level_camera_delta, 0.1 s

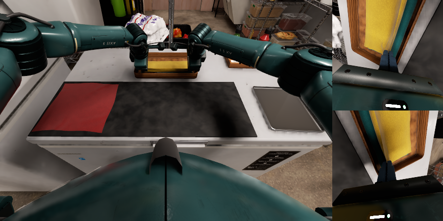R 113 406 569, 1 90 44, 0 -44 90, 2. L -99 406 571, 1 90 44, 0 44 -90, 2. Base. Head 0 52. Camera 1287, 0 79 61, 100 0 0

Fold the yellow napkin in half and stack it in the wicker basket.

R500500500500500500512 L500500500500500500512 B500500500 E500500
